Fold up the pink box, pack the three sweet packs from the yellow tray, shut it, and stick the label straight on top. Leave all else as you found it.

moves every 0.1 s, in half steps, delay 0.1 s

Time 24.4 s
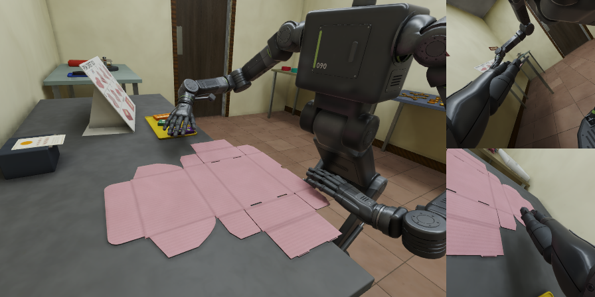C526 R469584441498594466496466406030t555604574i527644597m504653602r482645598l460623585e523542532 L585604381463574557540568438030t555396574i527356597m504346602r482355597l460377585e672560370

L499588559521494513500l500500499
Rl500500499 L460582548515492509500
L431558537509490505500l501500500
Rl500500499 L404526515503492501500
R497502499500498500500 L395494500500494500500
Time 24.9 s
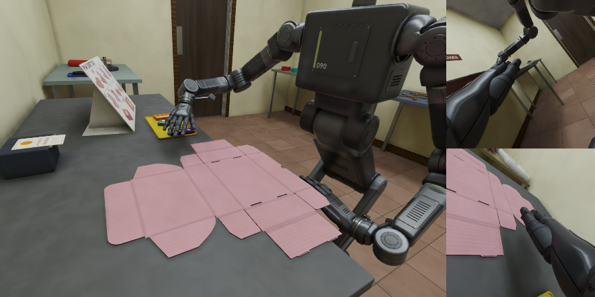C526 R469584441498594466496466406030t555604574i527644597m504653602r482645598l460623585e523542532 L577620392454564562538577449030t555396574i527356597m504346602r482355597l460377585e662567379

R488508497500490500500 L415460491
R477516492497484499500 L447434494500498500500
R470522491497478499500 L474418496501498502500
R467528490497474499500 L488412497
R465528489498472501500 L495408498503500503500
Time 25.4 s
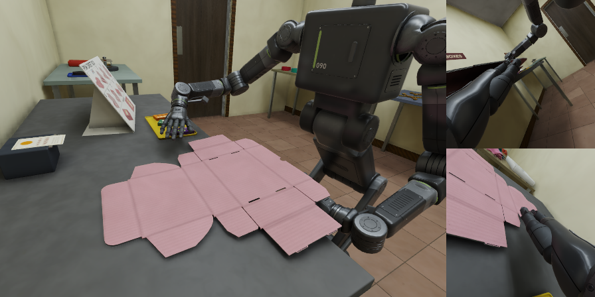C526 R464589440504593464509464407030t555604574i527644597m504653602r482645598l460623585e518546523 L562605391453564561539577449029t555396574i527356597m504347603r482355597l461377585e656570379

R465530489497472499500 L497410497m500500499
R463528490498474501500 L497410499503500503500
R468532488500474500500 L499420498
R480540485503478501500 L500450500503500501500
R498544470503484501500
